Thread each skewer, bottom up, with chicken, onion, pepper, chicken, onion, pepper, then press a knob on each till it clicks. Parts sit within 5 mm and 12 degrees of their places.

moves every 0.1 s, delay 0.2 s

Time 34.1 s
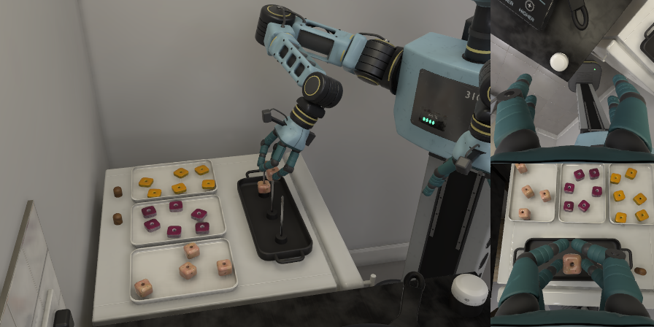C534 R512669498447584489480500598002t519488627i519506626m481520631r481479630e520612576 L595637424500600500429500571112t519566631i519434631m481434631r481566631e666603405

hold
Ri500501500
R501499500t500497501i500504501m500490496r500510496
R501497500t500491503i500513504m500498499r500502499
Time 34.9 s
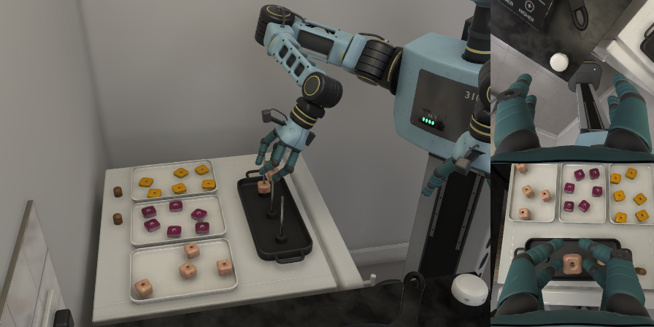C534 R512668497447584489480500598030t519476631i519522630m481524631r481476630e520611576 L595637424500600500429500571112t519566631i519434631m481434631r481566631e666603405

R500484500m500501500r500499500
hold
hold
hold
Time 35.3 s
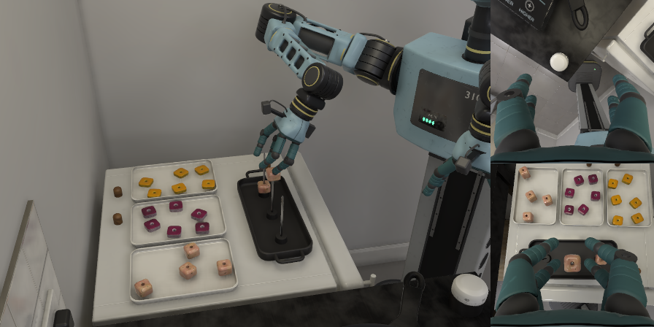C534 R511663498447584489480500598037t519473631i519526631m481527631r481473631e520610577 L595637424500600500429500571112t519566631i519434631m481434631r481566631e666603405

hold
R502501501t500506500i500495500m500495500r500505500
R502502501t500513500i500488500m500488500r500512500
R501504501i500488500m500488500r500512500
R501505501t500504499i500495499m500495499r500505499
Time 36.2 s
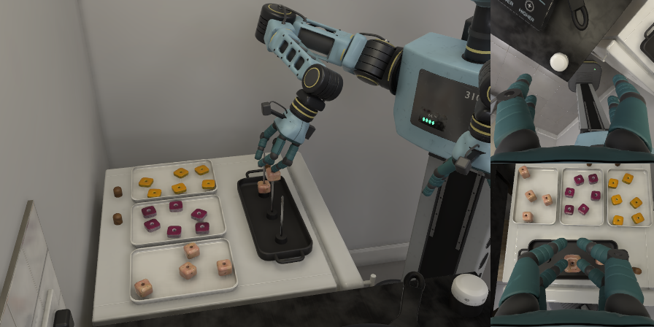C534 R511665497446584489480500598008t519488630i519512629m481512629r481488629e520611577 L595637424500600500429500571112t519566631i519434631m481434631r481566631e666603405

R501544500500499500500t500506498i500490497m500491497r500509497e494516493
R500549500t500496502i500505502m500505503r500495503e493522492
R500550500m500507504r500493504e493524491
R499549501m500507504r500492504
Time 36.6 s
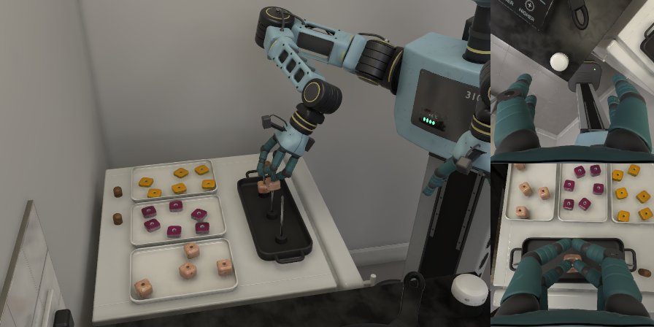C534 R512676497446584489480500598000t519492629i519507628m481509629r481492628e519615575 L595637424500600500429500571112t519566631i519434631m481434631r481566631e666603405

R500541501r500492503
R501533501m500506502r500493503
R501521501r500494503
R501512501r500496502
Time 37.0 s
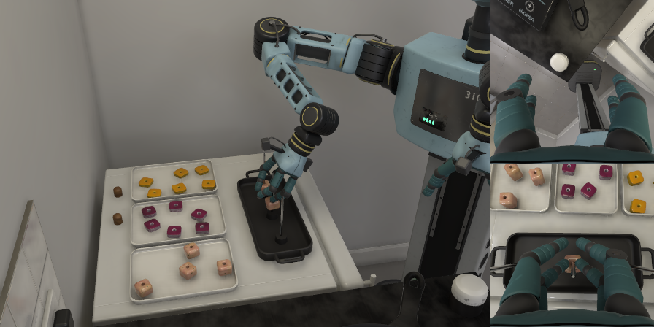C534 R511689497447584489479500598011t519487631i519513631m481513631r481486631e517620573 L595637424500600500429500571112t519566631i519434631m481434631r481566631e666603405

Rr500499500
hold
Rr500501499
Rr500502499
Rt500494500i500506501m500510502r500497499
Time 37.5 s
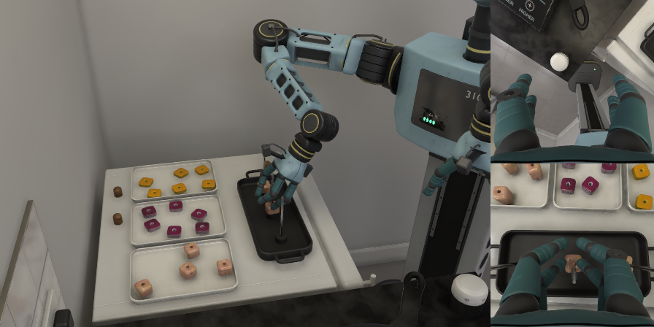C534 R512691497446584489479500598011t519487631i519514631m481514631r481483632e517621572 L595637424500600500429500571112t519566631i519434631m481434631r481566631e666603405

R500501501t500482500i500518500m500524501r500483498
R500496502t500479500i500520500m500531500r500476498
R500485502m500532499r500484499
R500470502m500508499r500494500
R501451501t500498500m500496500
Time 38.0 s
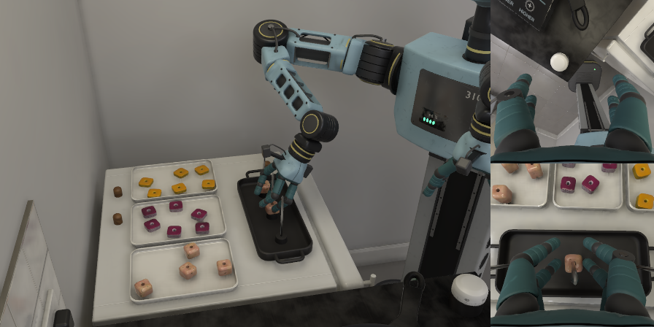C534 R511691497447584489479500598045t519469631i519530631m481536632r481467631e517621573 L595637423500600500429500571112t519566631i519434631m481434631r481566631e666603405

R500436498500500501500i500502500m500492500r500501500
R496428490m500494500e504476500
R489431480500500502500e502471487
R480455463
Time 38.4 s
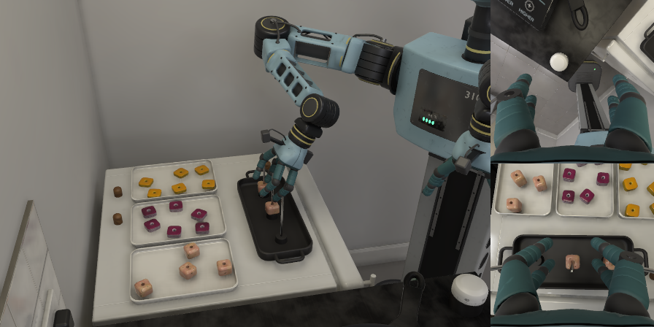C534 R511676497446584488479500598054t519465631i519535631m481537631r481464631e519617576 L595637424500600500429500571112t519566631i519434631m481434631r481566631e666603405

R471483448500500502500
R466511439
R464530436499499502500
R464540437499499503500
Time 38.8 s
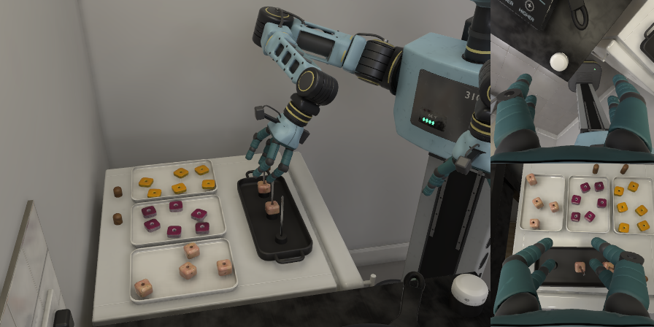C534 R504663486445583489479500598054t519465631i519535631m481535631r481465631e517610564 L595637424500600500429500571112t519566631i519434631m481434631r481566631e666603405

R465545438498499503500e499513438
R466547441498499503500
R468547444
R474544455
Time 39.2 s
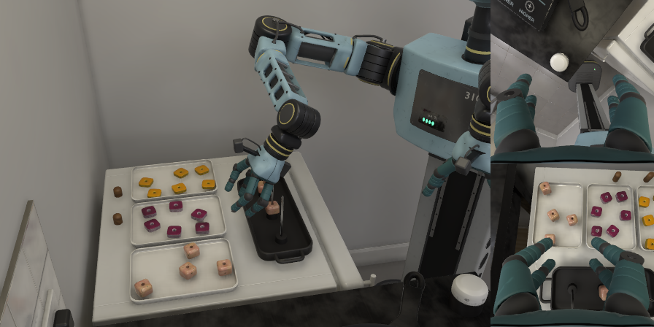C534 R492674466444582489479499598054t519465631i519535631m481535631r481465631e516613544 L595637424500600500429500571112t519566631i519434631m481434631r481566631e666603405

R482539468
R490530482
R496522492
R499513498499499501500
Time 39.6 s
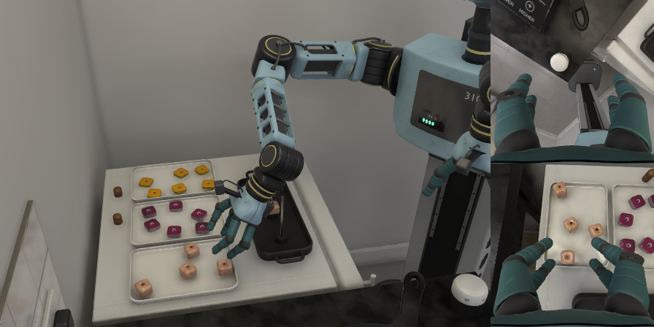C534 R484687452443582488479499598054t519465631i519535631m481535631r481465631e517619531 L595637423500600500429500571112t519566631i519434631m481434631r481566631e666603405

hold
hold
hold
hold
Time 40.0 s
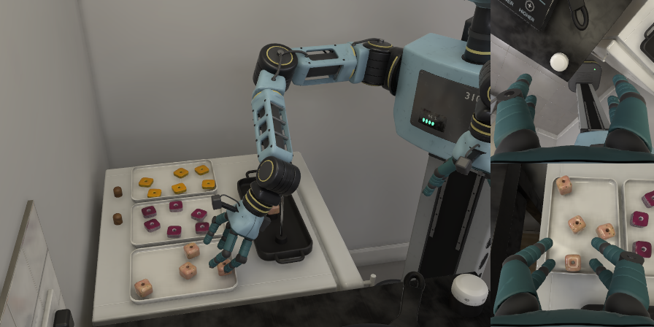C534 R483692451443581487478500598054t519465631i519535631m481535631r481465631e518621530 L595637424500600500429500571112t519566631i519434631m481434631r481566631e666603405

hold
hold
R500507502t500506500i500494500m500494500r500506500
R500514503t500512500i500488500m500488500r500512500
R500518503t500512500i500488500m500488500r500512500
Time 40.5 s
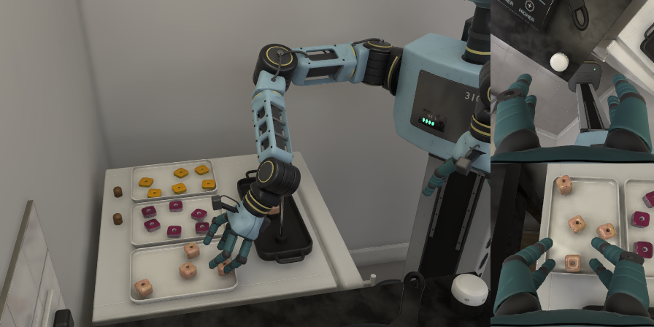C534 R483692451443581487478500598052t519466631i519534631m481534631r481466631e518621530 L595637424500600500429500571112t519566631i519434631m481434631r481566631e666603405

R500515502t500513500i500488500m500488500r500512500
R500511502i500488500m500488500r500512500
R501507501t500506500i500495500m500498500r500501500
Rt500504500i500495500m500501500r500499500
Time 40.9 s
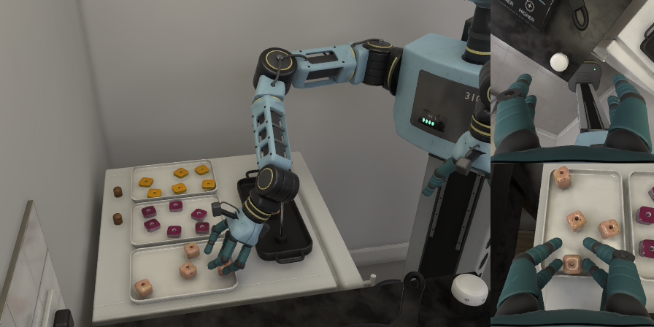C534 R483697452443581487478500598022t519482631i519520631m481522632r481478632e518624530 L595637424500600500429500571112t519566631i519434631m481434631r481566631e666603405

Rt500503499i500496499m500493498r500507498
Rt500506497i500491496m500486496r500514496
Rt500509496i500486494m500481493r500519494
Rm500481493
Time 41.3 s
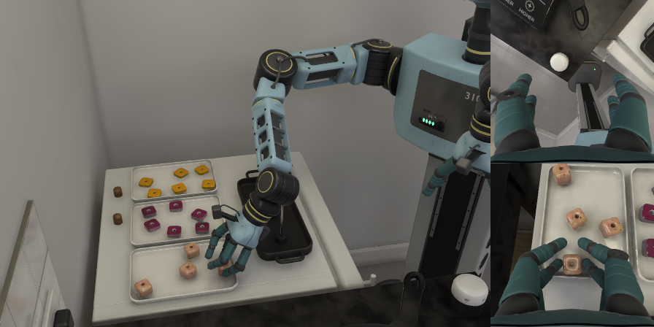C534 R483698452443581487478500598011t519487630i519513630m481521632r481478631e518624530 L595637424500600500429500571112t519566631i519434631m481434631r481566631e666603405

Ri500493497r500518494
R501498501
R502489502t500496501i500506502m500492497r500509497
R504477504t500494502i500509503m500494498r500506498
R513461511500500501500i500508503
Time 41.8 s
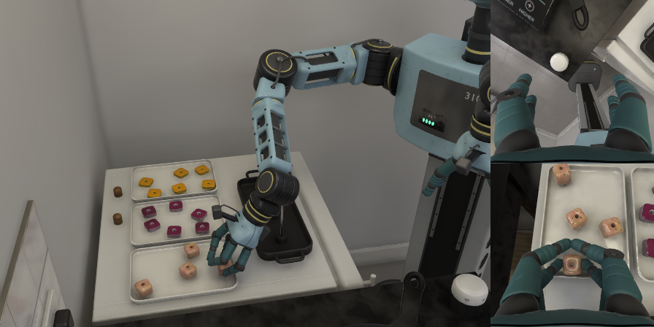C534 R483698452443581487478500598000t519492628i519505627m481520631r481479631e518624530 L595637424500600500429500571112t519566631i519434631m481434631r481566631e666603405

R522449518t500501500i500499500m500488497r500512497
R533442525500501501500t500507498i500490496m500482494r500518494e497468527
R540440531500502500500t500507497e499467529
R545440534t500504498
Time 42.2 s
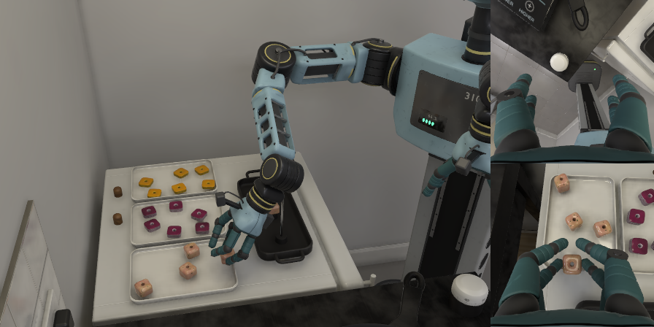C534 R487687455442580487478500598007t519488629i519511629m481521631r481478631e516617536 L595637424500600500429500571112t519566631i519434631m481434631r481566631e666603405

R547442537501502500500i500497498
R548448538501502500500t500496502i500506502m500491498r500509498
R549456538t500494502i500508503m500494498r500506498
R544474535t500496501i500505502m500492497r500508497
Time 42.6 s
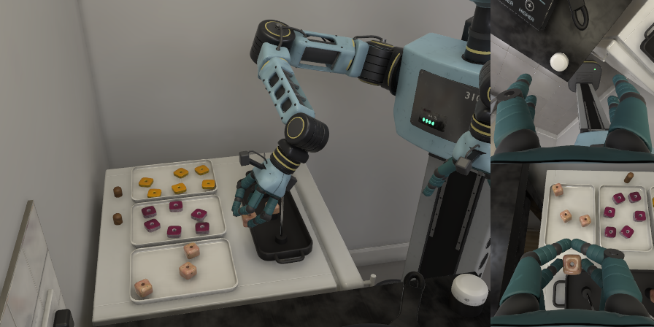C534 R501668464442580487479501598000t519492628i519506627m481520631r481479631e517608546 L595637424500600500429500571112t519566631i519434631m481434631r481566631e666603405

R536490529501502499500t500503499i500496499m500485495r500515495
R524503519t500506497i500491496m500482493r500519493
R513508510t500505498r500518494
hold
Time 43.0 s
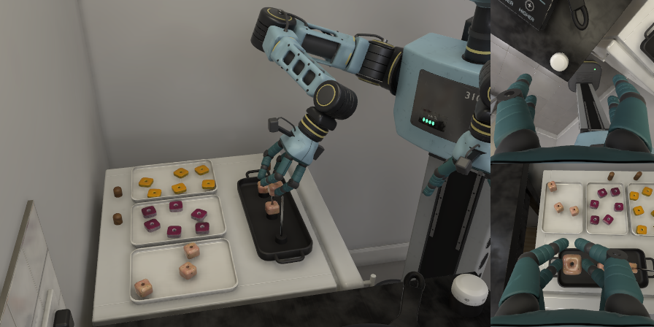C534 R514660475442580488481501598003t519490629i519509628m481521631r481479631e517605551 L595637424500600500429500571112t519566631i519434631m481434631r481566631e666603405

R502504502t500499501i500501501m500486496r500514496
Rt500494503i500509504m500494499r500506499
Rt500495502i500508503
R501500501t500499500i500501500m500488496r500512496
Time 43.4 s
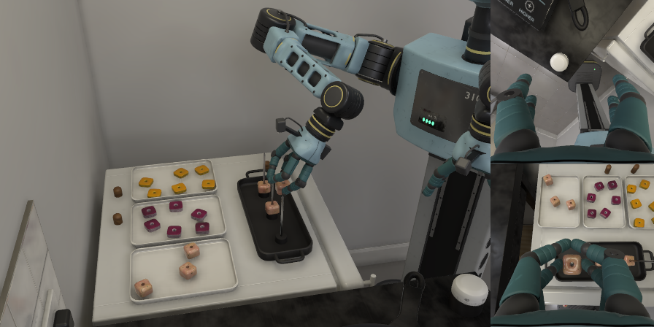C534 R516662476442581489482500598000t519491628i519506627m481520631r481479631e517606551 L595637424500600500429500571112t519566631i519434631m481434631r481566631e666603405

Rt500506497i500491496m500482493r500518493
Rr500519493
R501502500500499500500r500518494
R500504500500498500500i500497499
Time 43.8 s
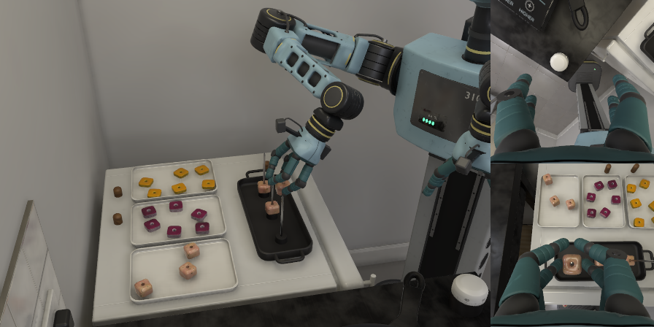C534 R516663476442581489482500598000t519491628i519507627m481520631r481479631e517606551 L595637424500600500429500571112t519566631i519434631m481434631r481566631e666603405

R500507500t500496502i500506502m500492498r500508498
R500510501500498501500t500494503i500509503m500494499r500506499
R501512501t500497502i500505502m500492498r500508498e500501497
R501513501t500503499i500496499m500485495r500515495
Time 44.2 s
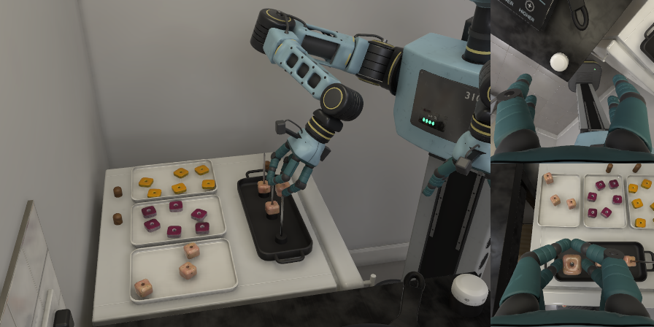C534 R516664476442581488480500598001t519490629i519507628m481521631r481478631e517607551 L595637424500600500429500571112t519566631i519434631m481434631r481566631e666603405

R501512501500500500500t500507497i500491496m500481493r500519493
R501511501
R500508501t500503499r500518494
Rt500499501i500501501m500487496r500514496
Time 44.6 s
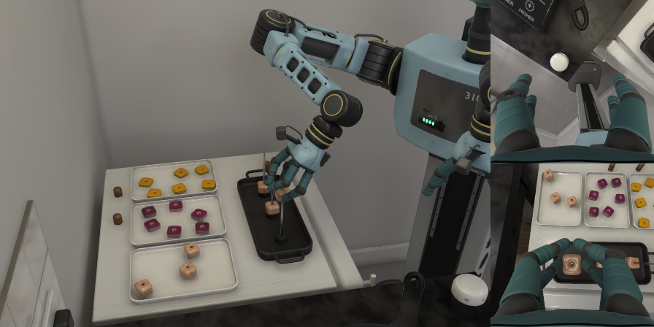C534 R516668476442580488479500598000t519492628i519506627m481520631r481479631e517607550 L595637424500600500429500571112t519566631i519434631m481434631r481566631e666603405

Rt500494502i500508503m500495499r500506499
Ri500508503
Rt500499500i500501500m500489497r500512497
Rt500506498i500492497m500482494r500518494
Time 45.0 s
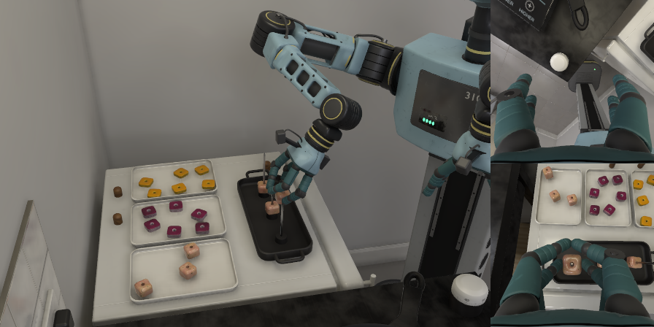C534 R516669476442581488479500598004t519489629i519509628m481521631r481478631e517607550 L595637424500600500429500571112t519566631i519434631m481434631r481566631e666603405

Rt500506497i500491496
R500500501t500499500i500499499m500488496r500513496
R500497501t500488502i500512503m500498498r500502498
R500492501t500483503i500520504m500505500r500496500
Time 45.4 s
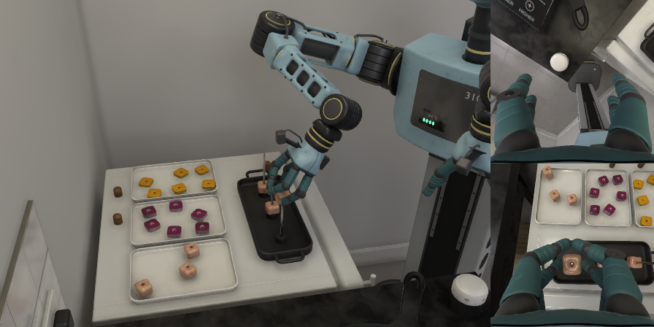C534 R516669476442581488479500598000t519492628i519506627m481520631r481479631e517607550 L595637424500600500429500571112t519566631i519434631m481434631r481566631e666603405

R500487501t500486502i500518504m500506500r500495500
R500482501t500492501m500506500r500495500
R501480501m500503500r500497500
R501484500i500502500r500499500
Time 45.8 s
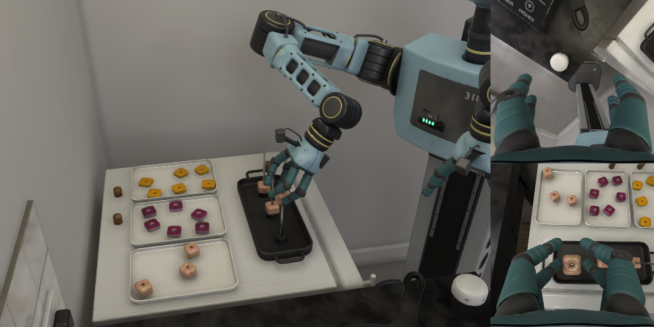C534 R516667476442581488479500598032t519475631i519523631m481525631r481475631e517607551 L595637424500600500429500571112t519566631i519434631m481434631r481566631e666603405

hold
hold
hold
hold
